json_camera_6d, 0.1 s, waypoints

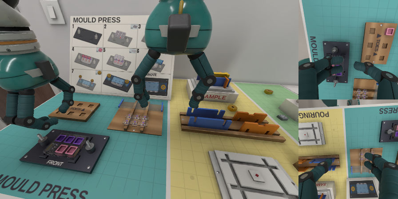R 39 -1 221, 0 82 57, -99 -8 12, 79, tips 0 -49 145, 12 47 147, -12 47 147. L -218 43 265, -1 84 55, 15 -54 83, 22, tips 0 20 130, 12 -19 131, -12 -19 131. Base. Head -12 34. Camera 242, 0 -82 -57
{"right": {"position": [0.039, -0.001, 0.221], "rotation": [-0.144, 0.560, -0.816, -0.990, -0.082, 0.119], "gripper": 0.079, "thumb": [0.000, -0.049, 0.145], "index": [0.012, 0.047, 0.147], "middle": [-0.012, 0.047, 0.147]}, "left": {"position": [-0.218, 0.043, 0.265], "rotation": [-0.988, -0.091, 0.123, 0.153, -0.538, 0.829], "gripper": 0.022, "thumb": [0.000, 0.020, 0.130], "index": [0.012, -0.019, 0.131], "middle": [-0.012, -0.019, 0.131]}, "base": [0.000, 0.000, 0.000], "head": [-0.202, 0.601]}

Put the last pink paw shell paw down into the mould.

{"right": {"position": [0.038, 0.000, 0.221], "rotation": [-0.139, 0.560, -0.817, -0.990, -0.079, 0.115], "gripper": 0.079, "thumb": [0.000, -0.049, 0.145], "index": [0.012, 0.048, 0.147], "middle": [-0.012, 0.048, 0.147]}, "left": {"position": [-0.234, 0.023, 0.292], "rotation": [-0.986, -0.103, 0.130, 0.165, -0.533, 0.830], "gripper": 0.022, "thumb": [0.000, 0.021, 0.130], "index": [0.012, -0.019, 0.131], "middle": [-0.012, -0.019, 0.131]}, "base": [0.000, 0.000, 0.001], "head": [-0.193, 0.599]}
